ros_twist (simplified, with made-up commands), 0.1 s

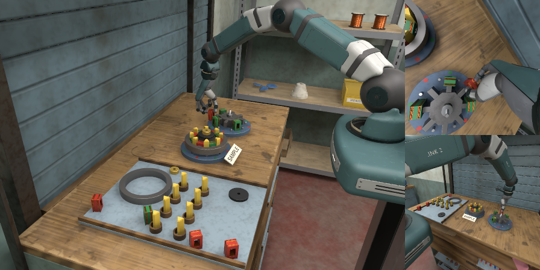R 573 -322 61, -56 -9 -83, 83 6 -56, 0, tips 18 43 120, 17 72 108, 6 43 75. Base. Camera 270 846 571, 25 -85 -46, -95 -30 3

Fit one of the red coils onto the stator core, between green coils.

twist: {linear: {x: -0.019, y: -0.008, z: -0.025}, angular: {x: -0.01, y: -0.12, z: 0.09}}
gripper: {position: 0.000}
thumb: {thumb_x: 0.000, thumb_y: 0.000, thumb_z: 0.000}
index: {index_x: 0.000, index_y: 0.000, index_z: 0.000}
middle: {middle_x: 0.000, middle_y: 0.000, middle_z: 0.000}
cmd_vel: {linear: {x: 0.000, y: 0.000}, angular: {z: 0.00}}
